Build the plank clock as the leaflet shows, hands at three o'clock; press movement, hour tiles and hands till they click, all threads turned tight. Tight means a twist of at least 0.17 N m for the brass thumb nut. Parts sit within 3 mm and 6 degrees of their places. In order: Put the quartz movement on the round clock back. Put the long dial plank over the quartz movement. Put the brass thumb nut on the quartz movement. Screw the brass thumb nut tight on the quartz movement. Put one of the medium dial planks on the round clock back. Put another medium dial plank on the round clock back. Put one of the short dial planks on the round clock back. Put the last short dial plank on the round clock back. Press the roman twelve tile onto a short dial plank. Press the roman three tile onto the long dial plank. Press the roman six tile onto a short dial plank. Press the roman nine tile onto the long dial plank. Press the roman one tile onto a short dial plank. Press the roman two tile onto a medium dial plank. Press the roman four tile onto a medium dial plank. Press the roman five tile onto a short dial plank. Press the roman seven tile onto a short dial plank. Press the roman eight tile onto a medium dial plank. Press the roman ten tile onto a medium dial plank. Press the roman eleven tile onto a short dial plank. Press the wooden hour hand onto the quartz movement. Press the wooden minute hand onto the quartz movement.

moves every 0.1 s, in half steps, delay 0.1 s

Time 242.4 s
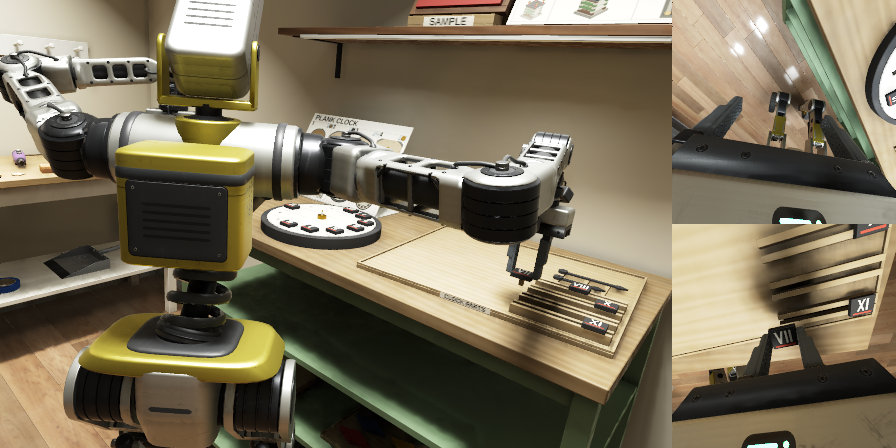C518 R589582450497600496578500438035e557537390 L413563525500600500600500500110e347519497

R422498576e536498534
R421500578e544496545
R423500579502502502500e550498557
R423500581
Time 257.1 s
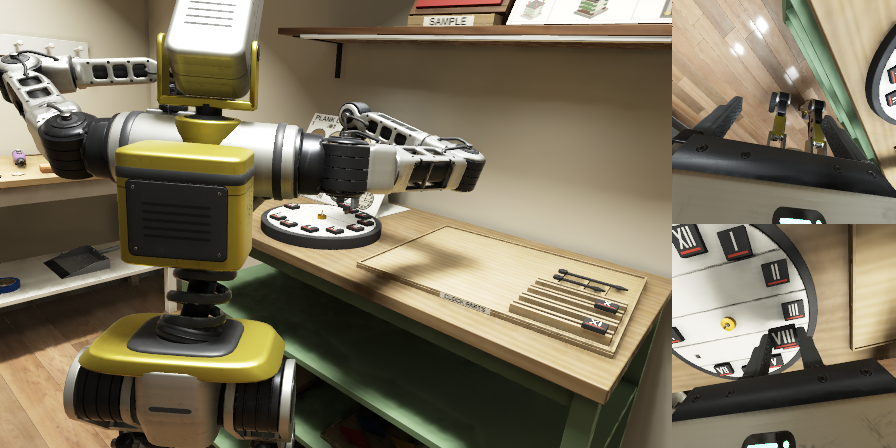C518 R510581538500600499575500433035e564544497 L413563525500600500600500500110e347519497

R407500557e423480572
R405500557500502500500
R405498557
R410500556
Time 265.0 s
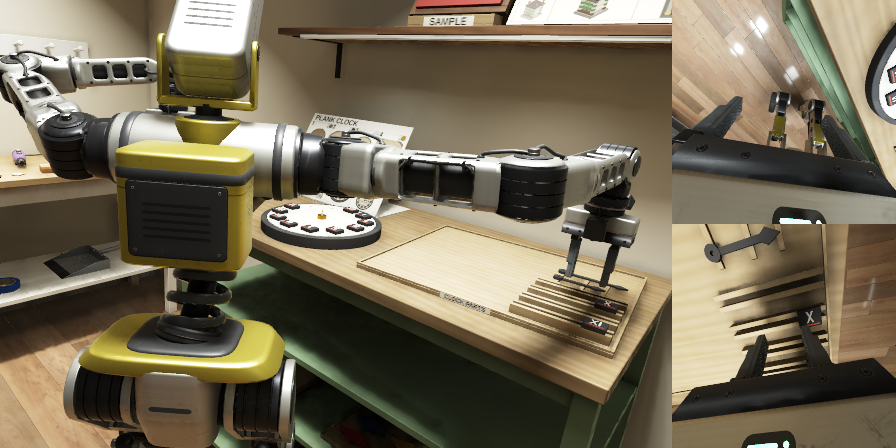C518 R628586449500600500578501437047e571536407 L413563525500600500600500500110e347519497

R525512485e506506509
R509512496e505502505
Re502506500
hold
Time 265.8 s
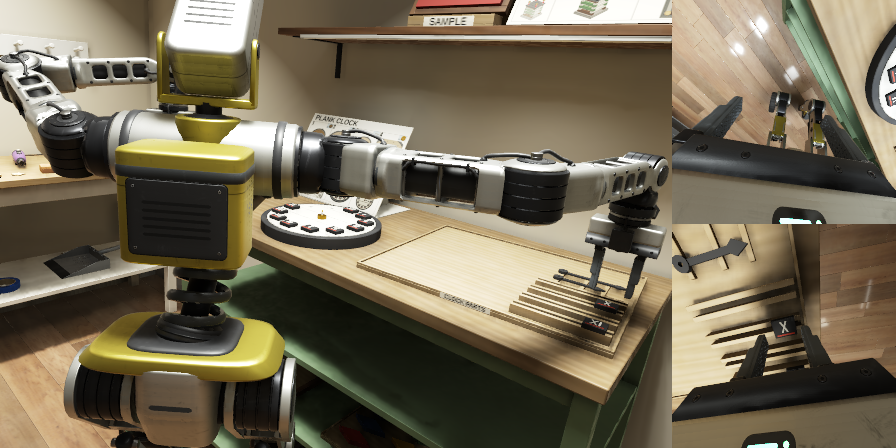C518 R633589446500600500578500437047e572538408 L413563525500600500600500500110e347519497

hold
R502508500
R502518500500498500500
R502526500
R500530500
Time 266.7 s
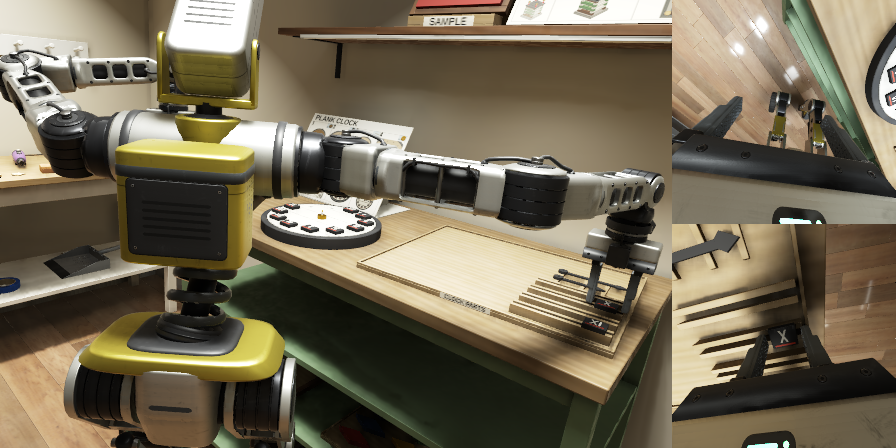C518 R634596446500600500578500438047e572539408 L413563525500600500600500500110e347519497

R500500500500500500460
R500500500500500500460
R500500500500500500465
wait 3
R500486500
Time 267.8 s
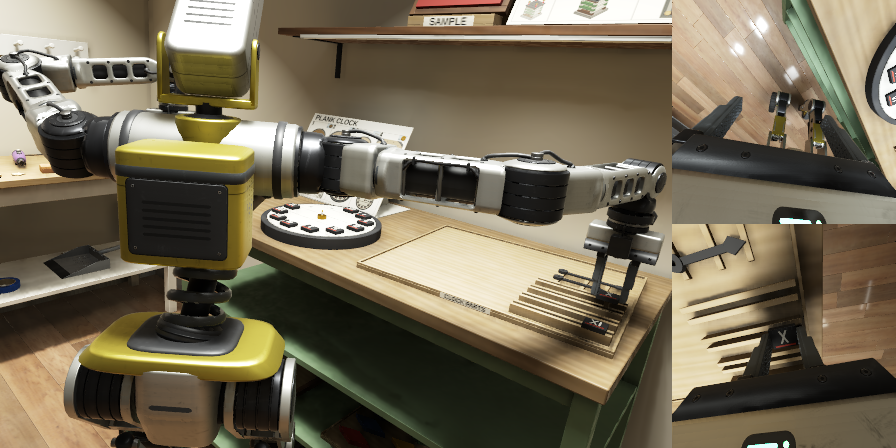C518 R632587447500600500578500438035e572536408 L413563525500600500600500500110e347519497

R435470563
R424490575
R422498576500502502500
R419500578
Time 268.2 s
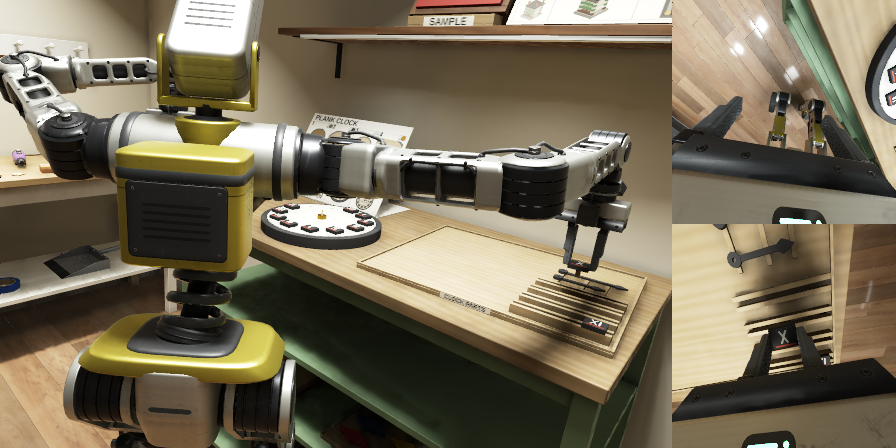C518 R619581461501600500578499438035e571535407 L413563525500600500600500500110e347519497

R419500578e511506516
R421500578e517508528
R421502578500502502500e520504534
R420502576e521504539
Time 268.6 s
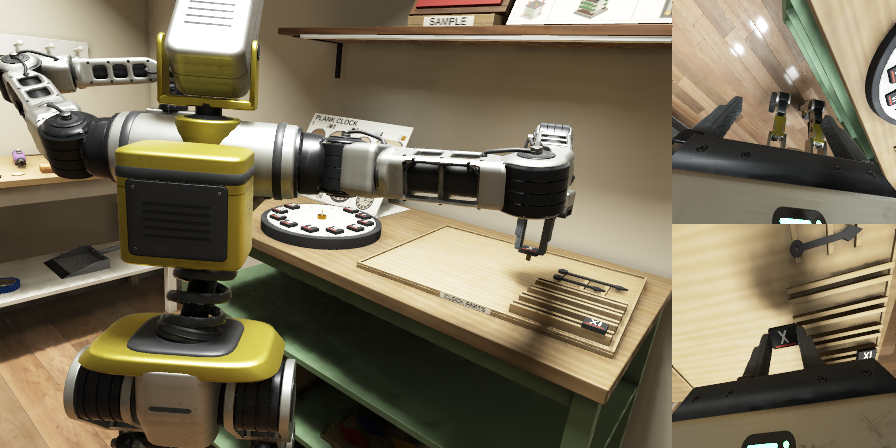C518 R599581479500600499577499437035e575536413 L413564525500600500600500500110e347519497

R420500576502502500500
R421500578
R421500578
R422500576500502502500
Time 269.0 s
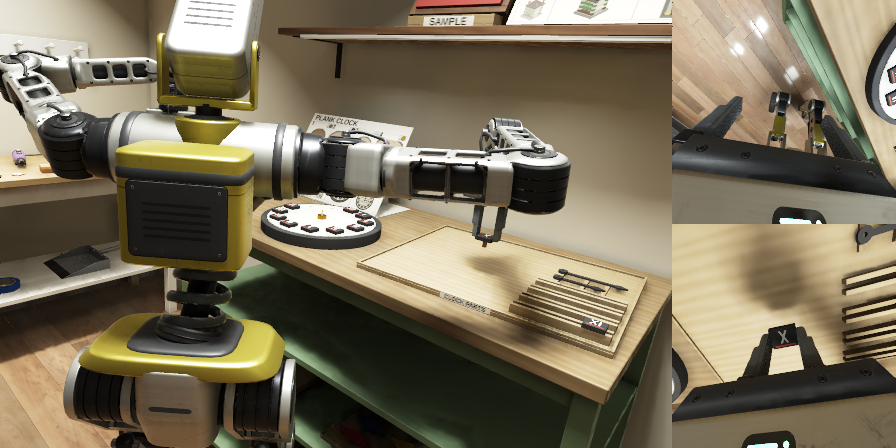C518 R582581496500600500577500436035e580536425 L413563525500600500600500500110e347519497

R422502576
R422500576
R422500576
R422500576500502500500
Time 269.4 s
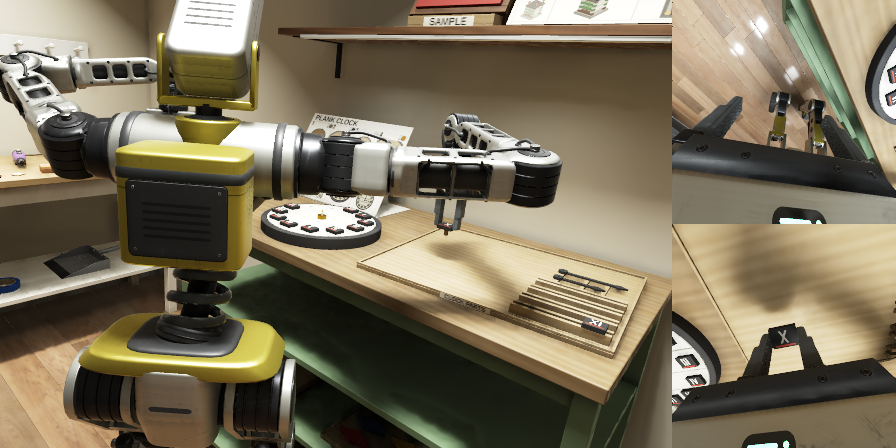C518 R567581510500600500576500435035e583539444 L413563525500600500600500500110e347519497

R420500576
R420500576502502500500
R421500578
R422500576e472510602
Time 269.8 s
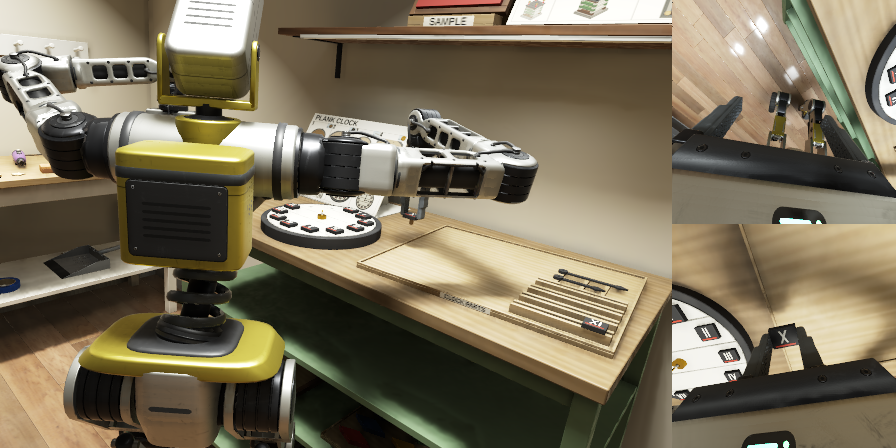C518 R550581527500600500575500434035e580543467 L413563525500600500600500500110e347519497

R422500576500502500500e461504602
R422500576
R422500576
R422500576
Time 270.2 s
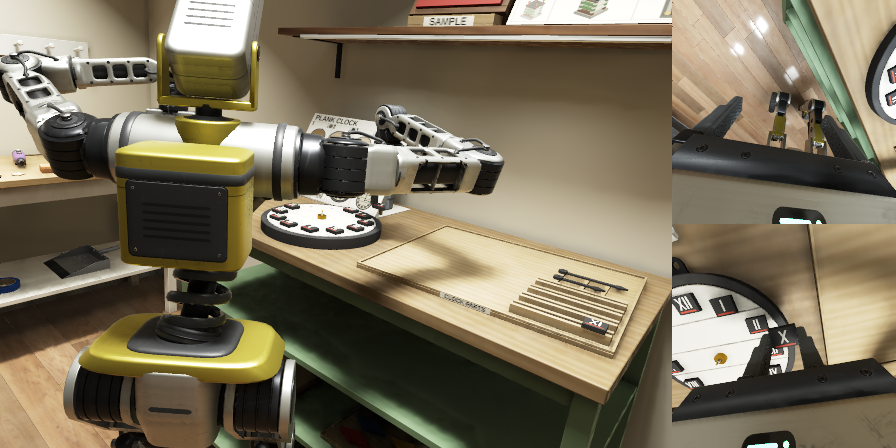C518 R533581543500600499575499433035e571544488 L413563525500600500600500500110e347519497

R420500576502502500500
R422502576
R421502578
R421500578
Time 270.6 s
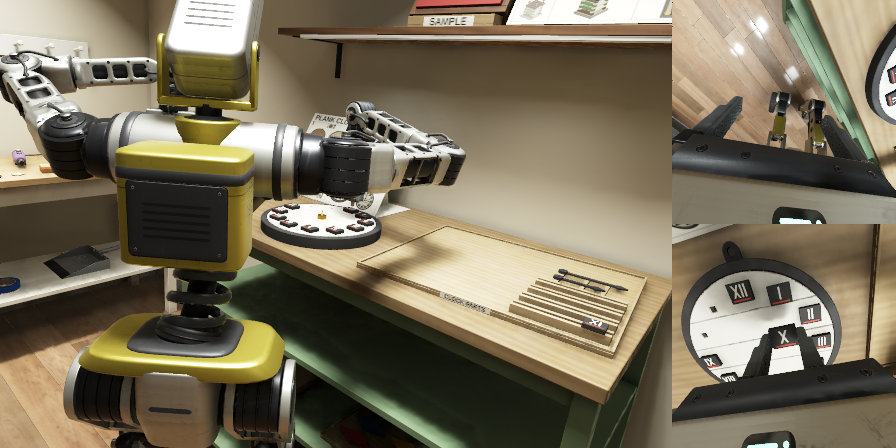C518 R516581559500600499574499433035e555544505 L413563525500600500600500500110e347519497

R422500576502502500500
R424500575
R429504570
R444518556
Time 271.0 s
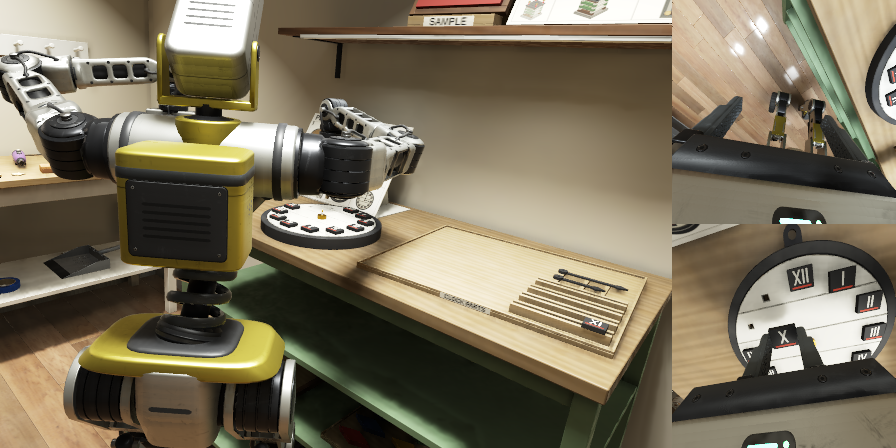C518 R499581576500600499573500432035e533541517 L413563525500600500600500500110e347519497

R464530540
R484532521
R495524507
R500514502
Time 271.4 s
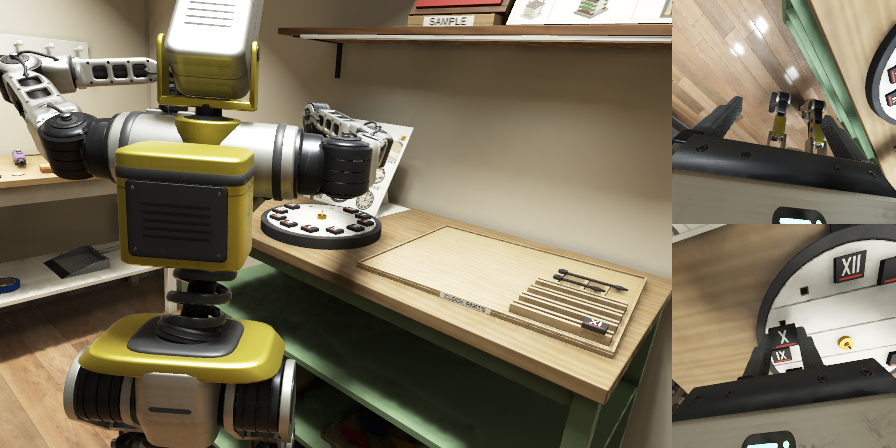C518 R492587583500600500573500432035e525542519 L413563525500600500600500500110e347519497

hold
hold
hold
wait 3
R502510500500502500500
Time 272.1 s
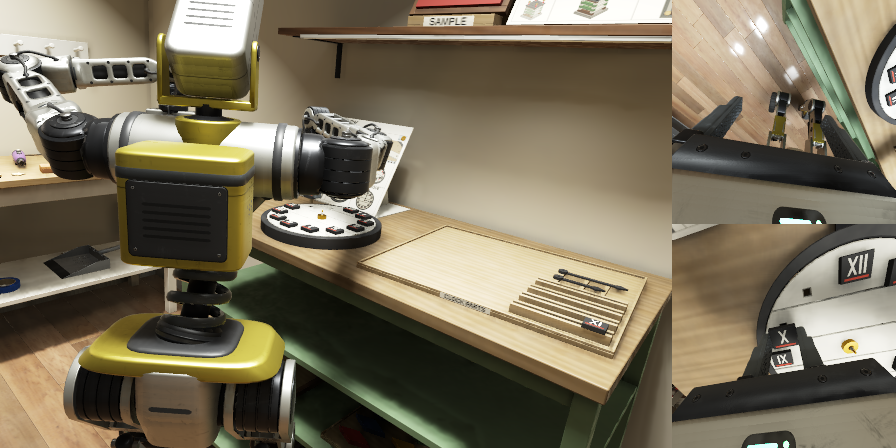C518 R492588583500600500573500432035e525543519 L413563525500600500600500500110e347519497

R502520500
R500526500
R500528502
R500530500
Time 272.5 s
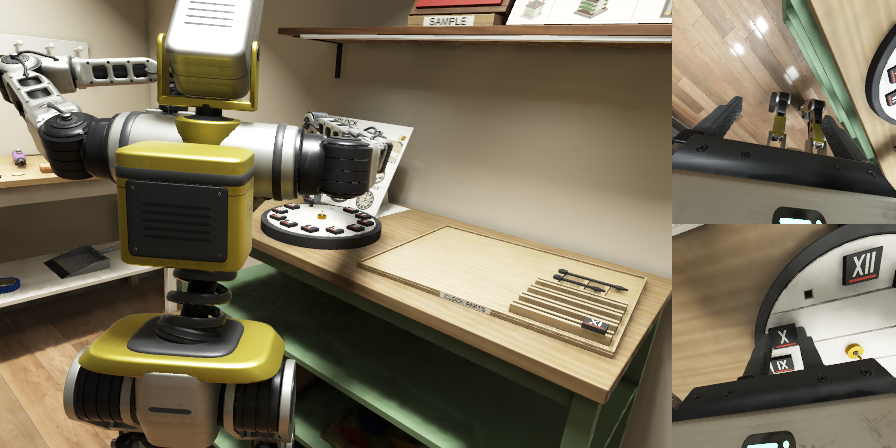C518 R492593583500600500573500431035e525545519 L413563525500600500600500500110e347519497

R500528500
R500530500
R502530500
hold
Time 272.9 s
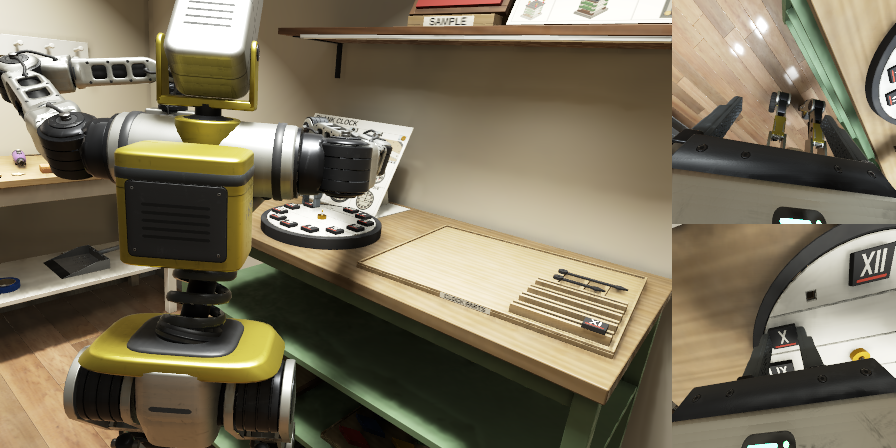C518 R492595583500600501573501431035e525546519 L413563524500600500600500500110e347519497

hold
R502522500
R502516500
R502508500
R502504500
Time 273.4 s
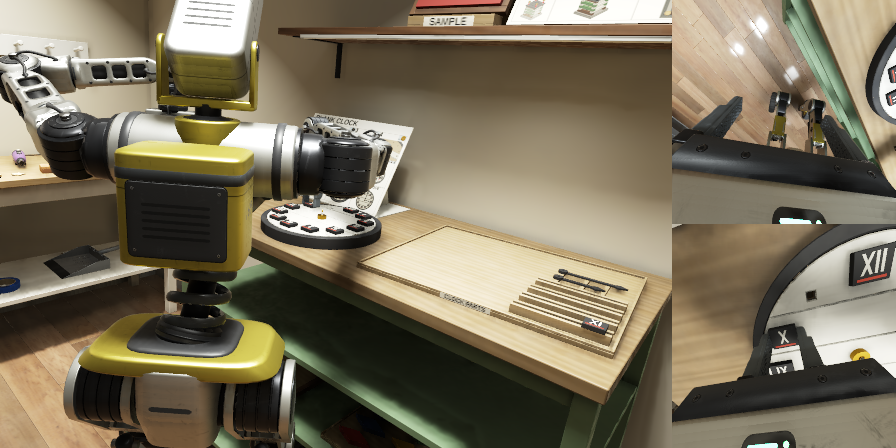C518 R492595583500600501573501431035e526546519 L413564525500600500600500500110e347519497

R502502500
hold
hold
R500500500
R500498500
R500496500
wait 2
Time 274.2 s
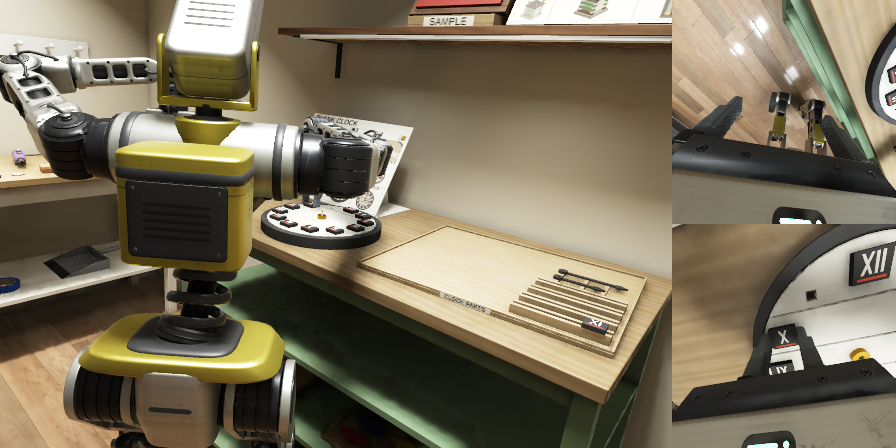C518 R492595583500600500573500431035e526546519 L413563525500600500600500500110e347519497

R500496500498500500512
hold
hold
hold
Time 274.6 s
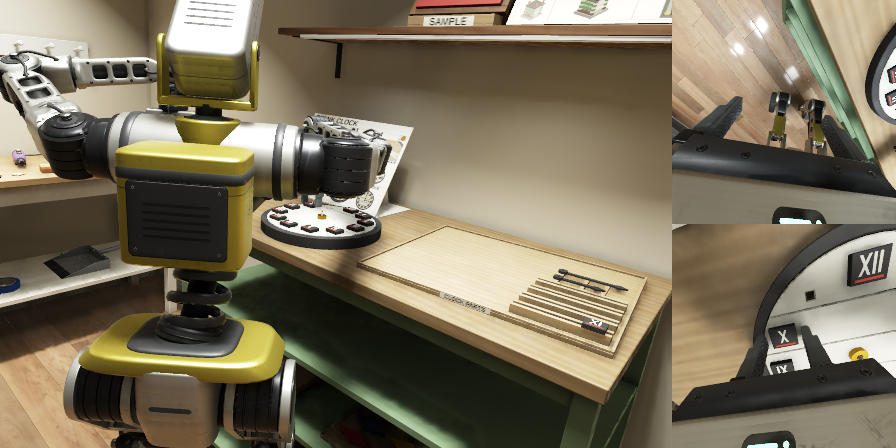C518 R492594583500600500573500431047e525546519 L413563525500600500600500500110e347519497

R500494500
R500482500
R509468487
R525460466
R546468444
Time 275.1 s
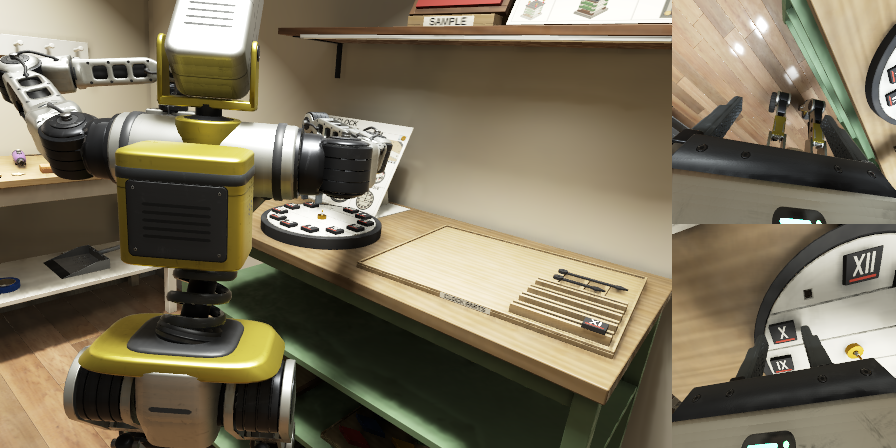C518 R493589581500600500573500431047e530544518 L413563525500600500600500500110e347519497

R559486426500498500500
R567498417
R570500416
R568500414
